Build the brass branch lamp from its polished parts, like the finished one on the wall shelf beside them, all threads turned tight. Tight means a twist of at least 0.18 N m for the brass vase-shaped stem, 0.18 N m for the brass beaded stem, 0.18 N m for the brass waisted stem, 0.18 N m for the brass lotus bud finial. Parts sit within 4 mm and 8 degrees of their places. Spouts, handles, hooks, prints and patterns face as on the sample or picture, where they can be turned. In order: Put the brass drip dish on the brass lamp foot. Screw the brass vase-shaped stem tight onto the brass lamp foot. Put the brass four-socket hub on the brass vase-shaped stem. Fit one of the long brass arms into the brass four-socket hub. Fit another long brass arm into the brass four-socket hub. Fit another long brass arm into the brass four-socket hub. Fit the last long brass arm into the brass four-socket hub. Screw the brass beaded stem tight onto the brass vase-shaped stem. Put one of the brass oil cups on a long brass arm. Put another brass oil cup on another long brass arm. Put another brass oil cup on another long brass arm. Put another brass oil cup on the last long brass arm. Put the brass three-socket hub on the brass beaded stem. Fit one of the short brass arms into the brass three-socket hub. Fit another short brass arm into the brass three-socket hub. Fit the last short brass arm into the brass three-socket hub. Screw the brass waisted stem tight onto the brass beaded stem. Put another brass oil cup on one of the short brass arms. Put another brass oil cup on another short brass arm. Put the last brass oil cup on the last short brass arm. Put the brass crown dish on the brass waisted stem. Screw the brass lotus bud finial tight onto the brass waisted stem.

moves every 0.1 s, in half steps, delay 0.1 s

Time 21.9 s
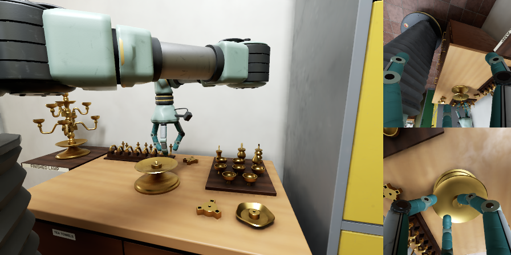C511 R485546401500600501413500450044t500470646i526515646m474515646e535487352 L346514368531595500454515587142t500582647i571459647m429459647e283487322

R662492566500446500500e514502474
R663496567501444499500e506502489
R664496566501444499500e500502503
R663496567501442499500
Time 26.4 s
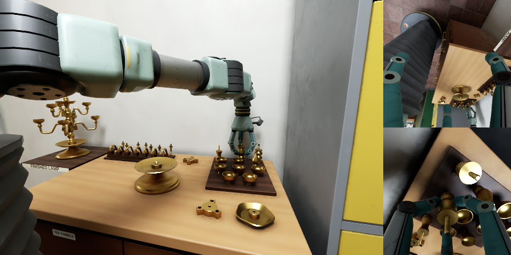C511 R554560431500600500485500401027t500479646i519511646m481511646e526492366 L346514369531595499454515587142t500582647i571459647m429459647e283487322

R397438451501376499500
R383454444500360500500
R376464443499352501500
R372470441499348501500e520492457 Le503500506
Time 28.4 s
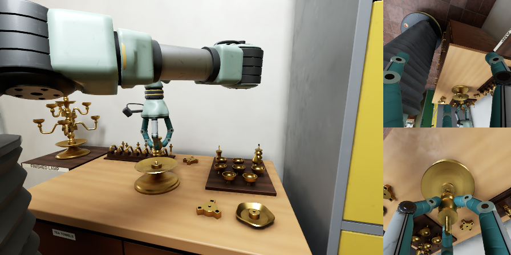C511 R474543396500600500489500599027t500479646i519511646m481511646e532487357 L346514369531595500454515587142t500582647i571459647m429459647e283487322

hold
hold
hold
Ri473486483m527486484
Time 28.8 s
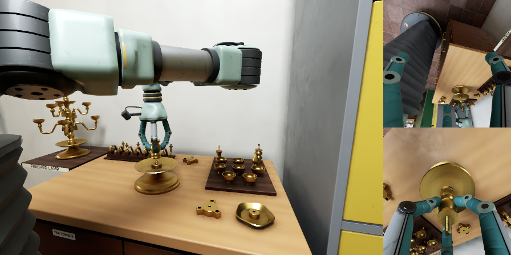C511 R473544396500600499484501599027t500479646i519511646m481511646e532488357 L346514369531595500454515587142t500582647i571459647m429459647e283487322

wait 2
R500496497
R499498496501500501500
R499502496
R499506496
R499510496
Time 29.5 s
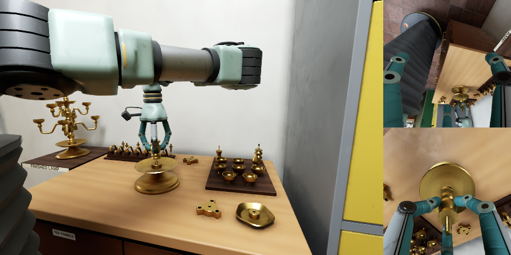C511 R473545396500600500485500599027t500480646i519511646m481511646e532487357 L346514369531595500454515587142t500582647i571459647m429459647e283487322

R499512496
R499512496
R500508497501502499500
R500504497501516499500
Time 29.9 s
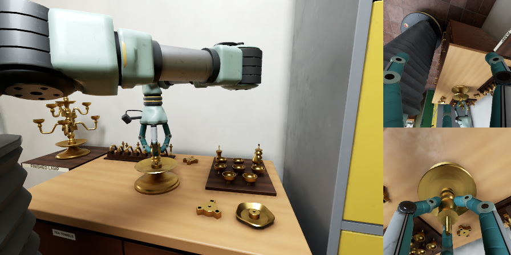C511 R473547396500600500484500599027t500480646i519511646m481511646e532488357 L346514369531595500454515587142t500582647i571459647m429459647e283487322

R500498497501534499500
R500496497500568500500
R499496499500602500500
R499496499500630500500i472487483
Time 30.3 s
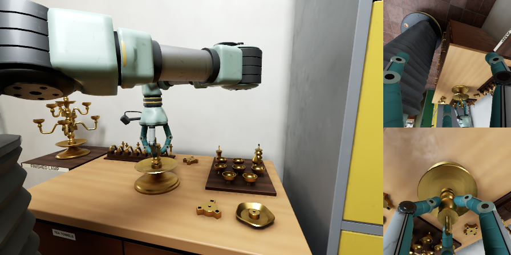C511 R473548396500600500504500600027t500480646i520511646m481512645e532488357 L346514368531595500454515587142t500582647i571459647m429459647e283487322

R500496497500648500500
R500496497500656500500
R500496497500660500500
R500496497501662499500
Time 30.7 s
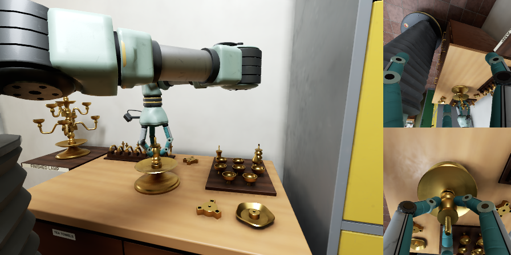C511 R473548396500600500570500572027t500480646i520511646m481512645e532488357 L346514369531595500454515587142t500582647i571459647m429459647e283487322

R500496497501662499500
R500496497501662499500
R500496497500662500500
R502496496500662500500
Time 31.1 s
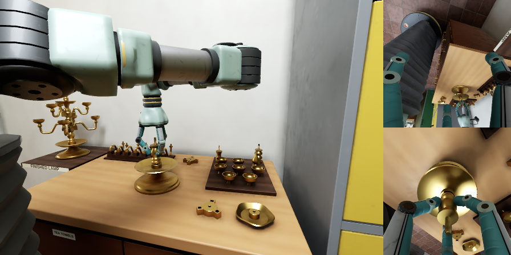C511 R473548396500600500600500497027t500479646i519511646m481511645e532488357 L346514369531595500454515587142t500582647i571459647m429459647e283487322

R502496496500664500500
R500496494500664500500
R500496494499664499500
R500496494499662499500
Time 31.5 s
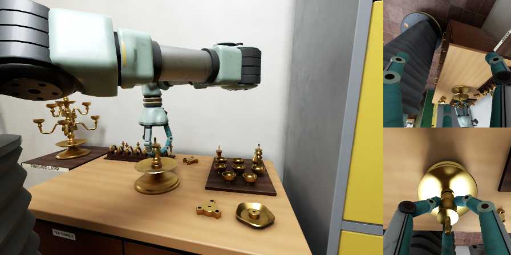C511 R473548396500600500565500424027t500479646i519511646m481511645e532488357 L346514369531595500454515587142t500582647i571459647m429459647e283487322

R500496494499662499500
R500496494500662500500
R500496494500662500500
R497496494500662500500
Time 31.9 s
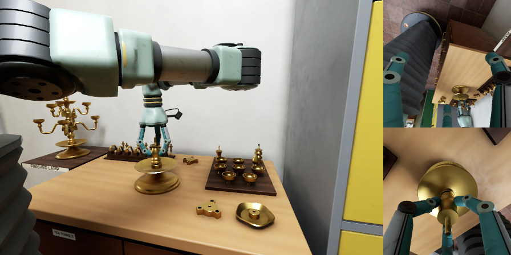C511 R473548396500600500488500401027t500479646i519511646m481511645e532488357 L346514369531595500454515587142t500582647i571459647m429459647e283487322

R497496494500662500500i471488482
R497496494500662500500
R497496494500662500500
R497496494500662500500
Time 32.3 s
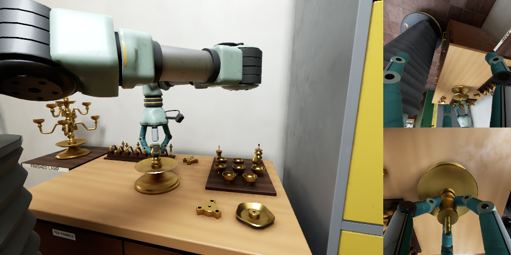C511 R474548396500600500418500442027t500479646i519511645m481511646e532488357 L346514369531595500454515587142t500582647i571459647m429459647e283487322

R496496496499662501500
R496496496499658501500
R497496497499648501500
R497496497500622500500
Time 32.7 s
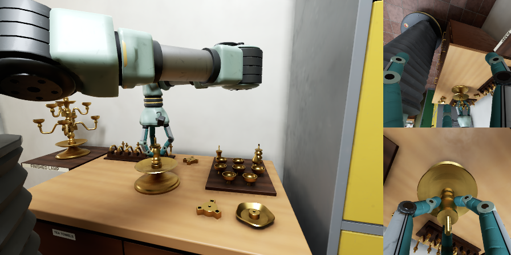C511 R474548396499600500402499521027t500479646i519511645m481511646e533488357 L346514369531595500454515587142t500582647i571459647m429459647e283487322

R497496497500592500500
R496496498500556500500
hold
R496496498500512500500
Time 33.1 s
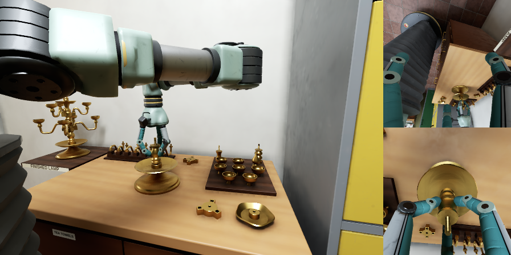C511 R474548396500600500423500563027t500479646i519511645m481511646e532488357 L346514368531595500454515587142t500582647i571459647m429459647e283487322

hold
hold
hold
R497498497t500515493i478490488m521489488
R497498497500494500500t500505498i492497497m508496497
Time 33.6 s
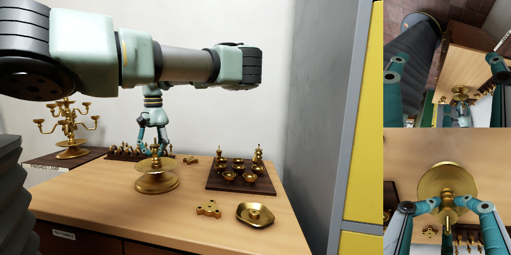C511 R474548396500600500425500566027t500479646i519511645m481511646e532488357 L346514369531595500454515587142t500582647i571459647m429459647e283487322

R497498497500482500500t500499500i501500500m499500500
R497498497500462500500t500498500i502501500m499501500
R499498499500430500500t500497500i503502500m498502500
R499498499501398501500t500497500i503502500m498503500
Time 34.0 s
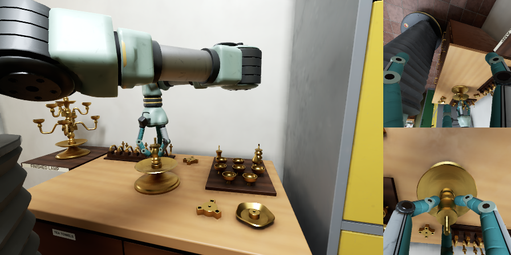C511 R473548396500600500419500558032t500476646i521512646m478512646e532488357 L346514369531595500454515587142t500582647i571459647m429459647e283487322

R499498499501370501500t500492500i506503500m494504500
R500496497500354500500
R499496496500344500500i504502500
R499496496500340500500i502501501
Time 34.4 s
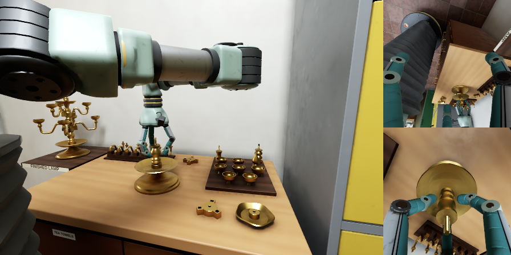C511 R473548396499600500400499499046t500469646i526515646m473515646e532488357 L346514369531595500454515587142t500582647i571459647m429459647e283487322

R499498496500338500500i501501501m500500501
R500498497500338500500
R500498497500338500500
R500496497500338500500
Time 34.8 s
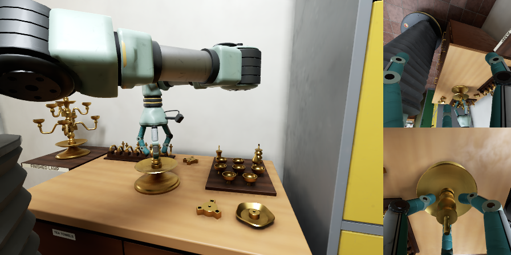C511 R473548396500600499433499425048t500468646i528516647m472516647e532488357 L346514369531595500454515587142t500582647i571459647m429459647e283487322

R499496499501338501500
R497496497501338501500
R499498496501338501500
R499498496500338500500
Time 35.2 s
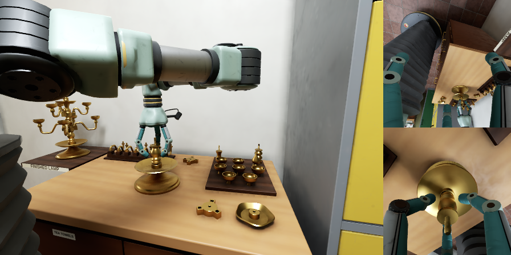C511 R473548396500600499510499401048t500468646i528516647m473516647e532488357 L346514369531595500454515587142t500582647i571459647m429459647e283487322

R500498497500338500500
R500496497500338500500
R500496497500338500500
R499496496500338500500
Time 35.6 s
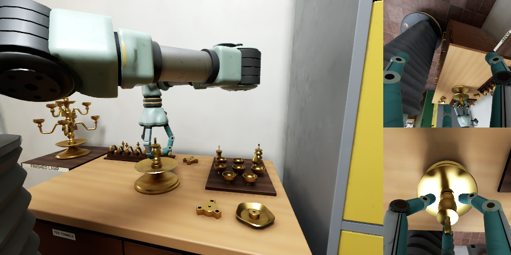C511 R473548396500600500580499440048t500468646i528516647m473516647e532488357 L346514369531595500454515587142t500582647i571459647m429459647e283487322

R499498496501338501500
R499498496501338501500
R500498497501338501500
R499496499500338500500t500503501i498499500m502499500
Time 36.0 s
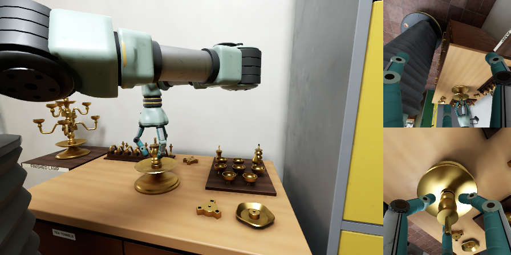C511 R473548396500600500598500519048t500468646i528516647m473516647e532488357 L346514369531595500454515587142t500582647i571459647m429459647e283487322

R499496499500338500500t500503499i495497498m506497498
R499496499500338500500t500502500i498499500m501499500
R500498497500342500500
R500498497500352500500t500503501i498499501m502499501
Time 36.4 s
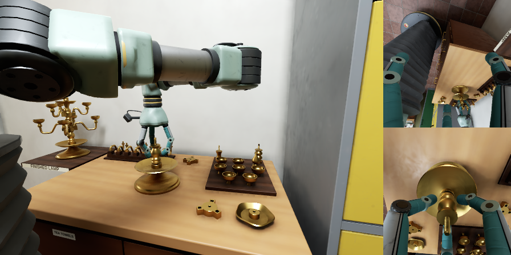C511 R473548396500600500552500585042t500470646i525514646m476514646e532488357 L346514369531595500454515587142t500582647i571459647m429459647e283487322

R500498497500378500500t500510500i496498500m504498500
R499496496500408500500t500505500m505497500
R499496496500444500500t500505500i496497500m505497500
R500496497500474500500t500499500i496498500m505498500
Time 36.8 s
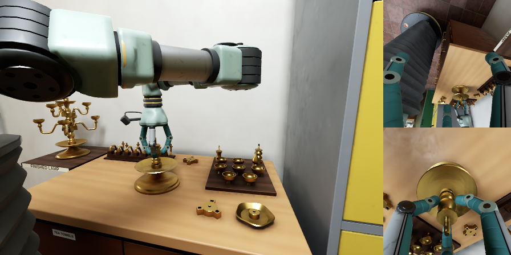C511 R473548396500600500492500600033t500476647i522513646m478512647e532488357 L346514368531595500454515587142t500582647i571459647m429459647e283487322

R500498497500504500500i496498500m501500499
R499498499500532500500t500509496i491495495m512494494
R497498497500568500500t500516493i483490490m520490489
R497498497501602499500t500513495i485492492m517491492
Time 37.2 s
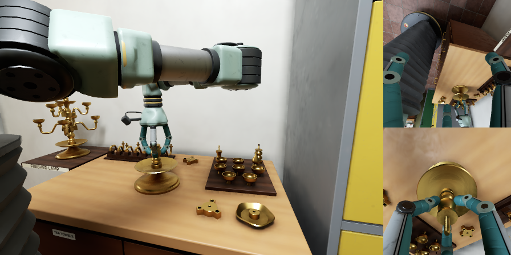C511 R473548396500600500493500600029t500478646i520511646m480511646e532488357 L346514369531595500454515587142t500582647i571459647m429459647e283487322

R497496497501630499500t500515494i482491491m520488490
R497496497501646499500t500515493i481491490m520488489
R500496497500656500500
R500496497500660500500
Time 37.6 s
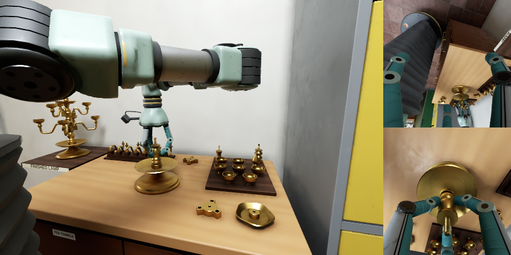C511 R473549396500600500554500584028t500479646i519510646m481511646e532488357 L346514368531595500454515587142t500582647i571459647m429459647e283487322

R500496497500662500500t500516493i479490489m522486488
R500496497501662499500t500518491i476489486m524485485
R500496497501662499500t500520490i474487485m527484483
R499496496501662499500m526484483
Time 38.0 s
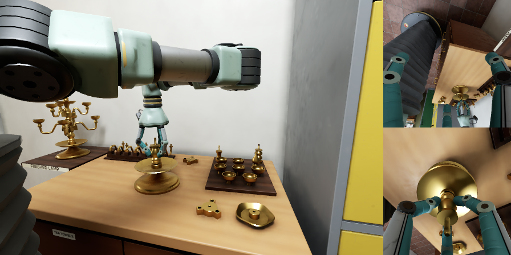C511 R473549396500600500598500518028t500479646i519510646m481511646e532488357 L346514369531595500454515587142t500582647i571459647m429459647e283487322

R499496496500662500500i475488485
R499496496500662500500
R499496496500664500500
R499496496500664500500t500518492i477490488m523485486
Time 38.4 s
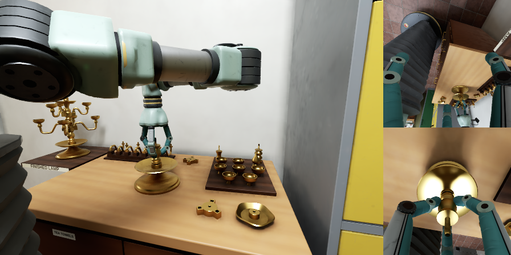C511 R473549396500600500580500439027t500479646i519510646m481511646e532488357 L346514369531595500454515587142t500582647i571459647m429459647e283487322

R499496496501664499500t500520490i474489485m526484483
R499496496499662499500
R499496496499662499500m525484484
R499496496500662500500
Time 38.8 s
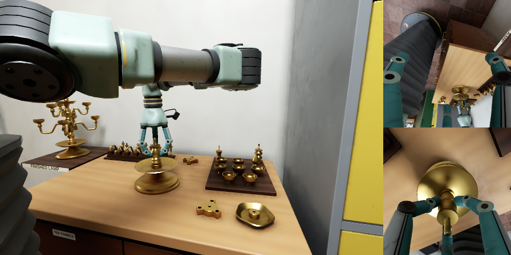C511 R473549396500600500508500400027t500479646i519511646m481511646e532488357 L346514369531595500454515587142t500582647i571459647m429459647e283487322

R499496496500662500500
R497496494500662500500
R496496496500662500500
R497496497499662499500
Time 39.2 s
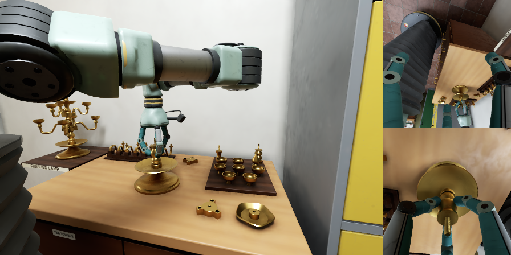C511 R474549396500600500432500427027t500479646i519511646m481511646e532488357 L346514369531595500454515587142t500582647i571459647m429459647e283487322

R497496497499662499500
R497496497500662500500
R497496497500658500500
R497496497500648500500
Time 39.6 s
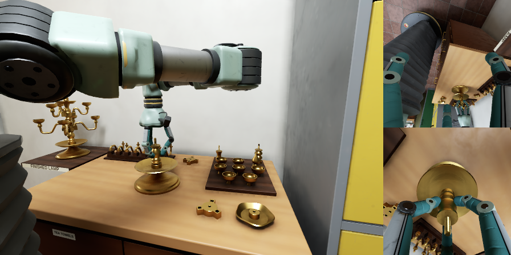C511 R474549396500600500400500501027t500479646i519511646m481511646e532488357 L346514369531595500454515587142t500582647i571459647m429459647e283487322

R497496497500622500500
R497496497500592500500i475490486m526484484
R497496497500556500500
R497496497500530500500
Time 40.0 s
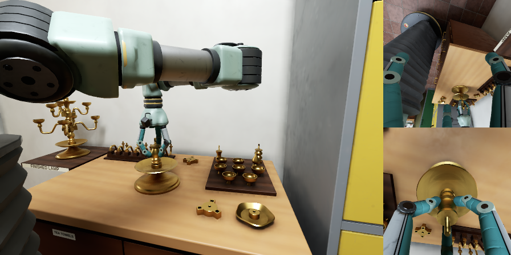C511 R473549396500600500419500559027t500479646i519511646m480511646e532488357 L346514369531595500454515587142t500582647i571459647m429459647e283487322

hold
hold
hold
hold
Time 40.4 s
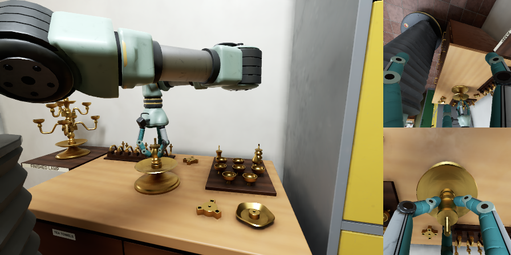C511 R473549396500600500425500566027t500479646i519511646m480511646e532488357 L346514369531595500454515587142t500582647i571459647m429459647e283487322

Rt500515493i481492490m520488489
R499496499501494501500t500505498i493497497m507496497
R499496499501482501500t500499500i501500500m499500500
R499496499500462500500t500498500i502501500m499501500
R499496499500430500500t500498500i503502500m498502500
R499496499500398500500t500497500i503502500m497503500
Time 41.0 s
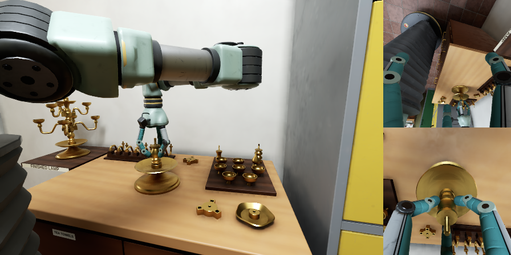C511 R473549396499600500421499561032t500476646i520512646m478511647e532488357 L346514368531595500454515587142t500582647i571459647m429459647e283487322

R500498497500370500500t500493500i506503500m494504500
R499498496500354500500t500493500i505503500m495503500
R499498496500344500500t500496500
R499496496501340501500i502501501m499501500
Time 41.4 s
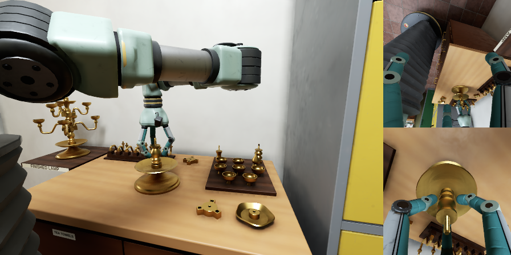C511 R473549396500600499400500508044t500470646i525514646m474515647e532488357 L346514369531595500454515587142t500582647i571459647m429459647e283487322

R500496497501338501500
R500496497501338501500
R500498497500338500500
R500498497500338500500
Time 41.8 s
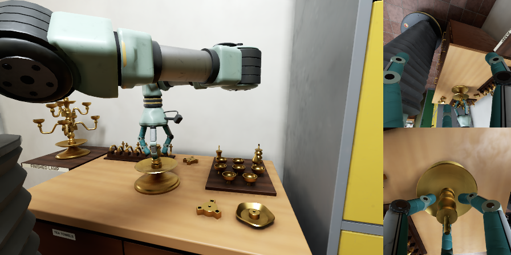C511 R473549396499600499426499433047t500468646i527516647m473515647e532488357 L346514369531595500454515587142t500582647i571459647m429459647e283487322

R499498496500338500500
R500498497501338501500
R499496496501338501500
R500496497501338501500
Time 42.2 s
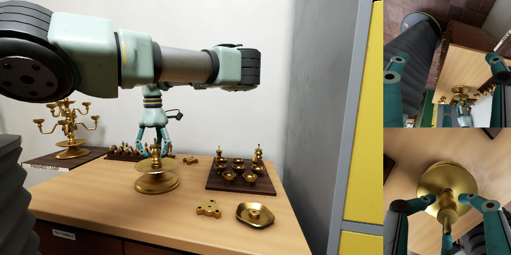C511 R473549396500600499500499400047t500468646i527516647m473515647e532488358 L346514369531595500454515587142t500582647i571459647m429459647e283487322

R499496496500338500500
R500498497500338500500
R499498496500338500500
R500498497501338501500
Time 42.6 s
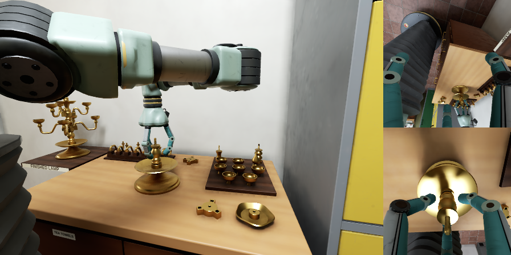C511 R473549396500600499574499432047t500468646i527516647m473515647e532488358 L346514368531595500454515587142t500582647i571459647m429459647e283487322

R499496496501338501500
R500496497501338501500
R499496496500338500500
R500498497500338500500t500502500i498499500m502499500
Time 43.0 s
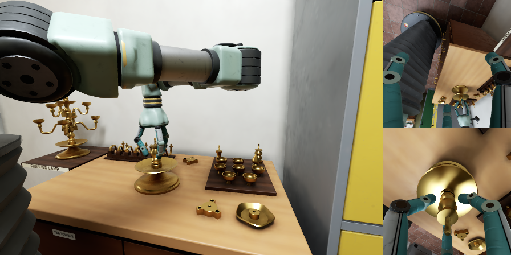C511 R473549396500600500600500509047t500468646i527516647m473515647e532488357 L346514369531595500454515587142t500582647i571459647m429459647e283487322

R500498497500338500500t500504499i494497498m506497498
R500498497500338500500t500502500i498499500m502499500
R500496497501342501500t500504499i494497498m506497498
R500496497501352501500t500502501i498499501m501500501
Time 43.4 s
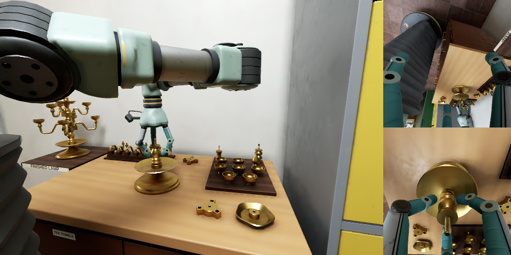C511 R473549396500600500561500579040t500471646i524514646m476514646e532488357 L346514369531595500454515587142t500582647i571459647m429459647e283487322

R499496496500378500500t500508501i497498501m503498501
R499498496500408500500t500503501i497498501m502499501
R499498496500444500500t500505500i496498500m504498500
R499498499500474500500i497499499m502499499
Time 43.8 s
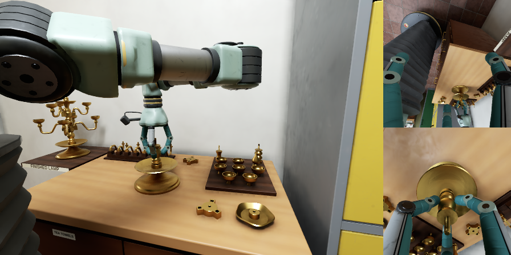C511 R473549396500600500497500600032t500477647i521512647m478512647e532488357 L346514368531595500454515587142t500582647i571459647m429459647e283487322

R500498497500504500500t500510496i490493495m511494495
R500498497500532500500t500516493i482488490m519490490
R500498497500568500500t500517492i480487489m521489489
R500496497500602500500i481488489
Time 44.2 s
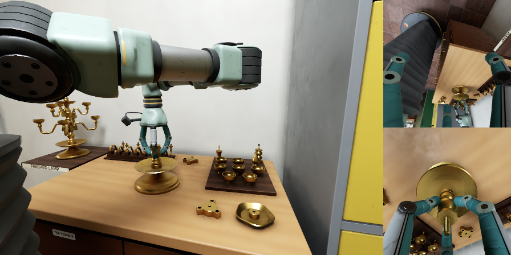C511 R473549396500600500490500599029t500478647i519511646m480512646e532488357 L346514369531595500454515587142t500582647i571459647m429459647e283487322

R499496499501630499500m519488490
R499496499501646499500i480489489
R497496497501656499500
R499496496500660500500
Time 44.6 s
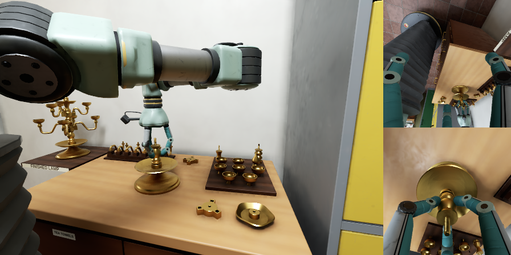C511 R473549396500600500545500589028t500478646i519511646m481512646e532488357 L346514369531595500454515587142t500582647i571459647m429459647e283487322

R499496496500662500500t500517492m519487489
R500496497500662500500
R499496496500662500500
R499496496500662500500
